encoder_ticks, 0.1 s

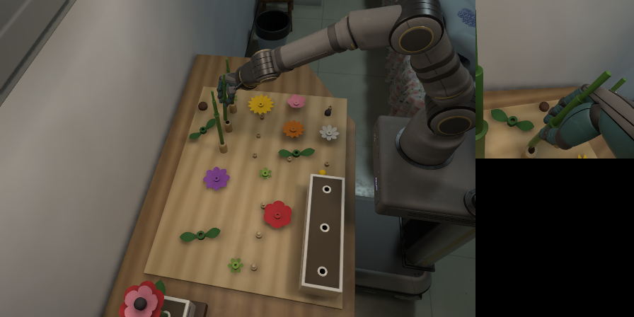R joints 1 29 -1 94 -39 24 86, 622 -41 149, 26 22 -94, 65 -76 0, 6, tips 13 27 104, 18 46 105, 3 47 106. Torso joints 573. Base. Camera 411 587 878, 16 -51 -85, -98 -18 -7
2059,2373,2041,3112,1599,2322,3026,6,13,27,104,18,46,105,3,47,106,573,0,0,2048

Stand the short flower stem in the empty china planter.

2069,2363,2053,3105,1613,2337,3006,2,13,29,104,18,44,105,4,45,105,573,0,0,2048
